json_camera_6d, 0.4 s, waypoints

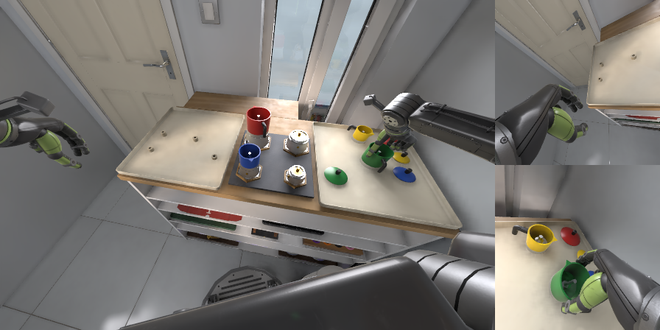R 485 -54 602, 1 64 77, 93 -28 23, 87, tips 15 -3 125, 24 98 125, 6 98 125, -10 40 66, -22 39 59. L -413 -19 402, 1 63 78, 36 72 -59, 31, tips 16 -24 124, 23 -69 125, 6 -70 125, -10 -40 66, -21 -39 59. Base. Camera 502, 0 -64 -77
{"right": {"position": [0.485, -0.054, 0.602], "rotation": [-0.363, -0.714, 0.599, 0.932, -0.282, 0.229], "gripper": 0.087, "thumb": [0.015, -0.003, 0.125], "index": [0.024, 0.098, 0.125], "middle": [0.006, 0.098, 0.125], "ring": [-0.010, 0.040, 0.066], "little": [-0.022, 0.039, 0.059]}, "left": {"position": [-0.413, -0.019, 0.402], "rotation": [0.931, -0.290, 0.221, 0.364, 0.722, -0.588], "gripper": 0.031, "thumb": [0.016, -0.024, 0.124], "index": [0.023, -0.069, 0.125], "middle": [0.006, -0.070, 0.125], "ring": [-0.010, -0.040, 0.066], "little": [-0.021, -0.039, 0.059]}, "base": [0.000, 0.000, 0.000]}

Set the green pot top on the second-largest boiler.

{"right": {"position": [0.484, -0.051, 0.606], "rotation": [-0.364, -0.714, 0.598, 0.931, -0.282, 0.229], "gripper": 0.074, "thumb": [0.015, 0.001, 0.125], "index": [0.023, 0.091, 0.126], "middle": [0.006, 0.090, 0.125], "ring": [-0.010, 0.040, 0.066], "little": [-0.021, 0.039, 0.059]}, "left": {"position": [-0.414, -0.019, 0.402], "rotation": [0.931, -0.290, 0.221, 0.365, 0.722, -0.588], "gripper": 0.030, "thumb": [0.015, -0.024, 0.124], "index": [0.023, -0.069, 0.125], "middle": [0.006, -0.070, 0.125], "ring": [-0.010, -0.040, 0.065], "little": [-0.021, -0.039, 0.059]}, "base": [0.000, 0.000, 0.000]}
